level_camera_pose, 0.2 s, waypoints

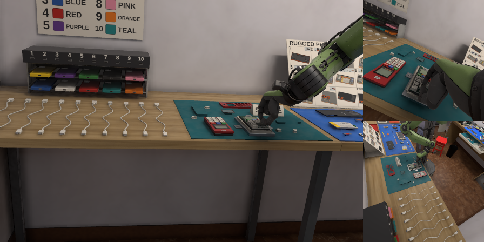R 273 317 1013, -24 96 16, -12 -19 97, 1, tips 17 34 106, 18 56 108, 6 45 64, -10 43 57. Base. Camera 355, 2 31 95, 100 -7 0
R568579503476596516488481597001t500500500i500500500m500500500r500500500 B500500500

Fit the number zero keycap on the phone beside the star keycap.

R568580503477596516488481597000t501505498i501496498
